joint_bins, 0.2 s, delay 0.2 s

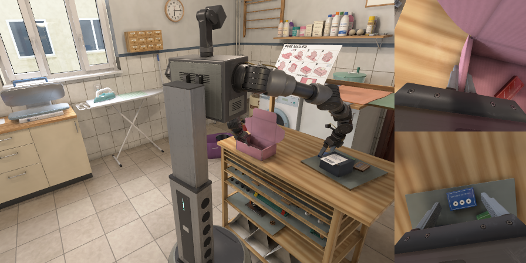R joints 71 35 -119 39 -38 35 38, 613 -435 900, 11 33 -94, 95 -30 0, 95. L joints 56 12 -107 95 -48 -64 147, 460 43 873, 53 -7 -85, -15 -99 0, 9. Torso joints 926. Base. Camera -793 -772 1609, 64 66 -40, 70 -71 -6

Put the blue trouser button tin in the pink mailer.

122 122 125 114 133 136 128 220 128 128 128 128 128 128 128 0 128 128 128 128
